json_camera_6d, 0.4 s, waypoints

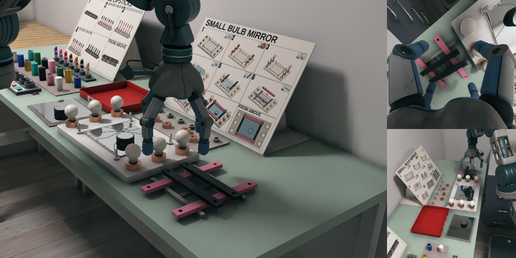R -38 15 975, -4 92 38, 65 -27 71, 136, tips 0 -76 157, 76 0 157, 0 79 158, -75 0 157. Camera 501, 4 -92 -38
{"arm": {"position": [-0.038, 0.015, 0.975], "rotation": [-0.760, -0.274, 0.589, 0.648, -0.268, 0.713], "gripper": 0.136, "thumb": [0.000, -0.076, 0.157], "index": [0.076, 0.000, 0.157], "middle": [0.000, 0.079, 0.158], "ring": [-0.075, 0.000, 0.157]}}

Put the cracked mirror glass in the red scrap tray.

{"arm": {"position": [-0.108, -0.022, 1.055], "rotation": [-0.915, -0.186, 0.357, 0.400, -0.329, 0.855], "gripper": 0.101, "thumb": [0.000, -0.057, 0.157], "index": [0.057, 0.000, 0.157], "middle": [0.000, 0.060, 0.158], "ring": [-0.056, 0.000, 0.157]}}
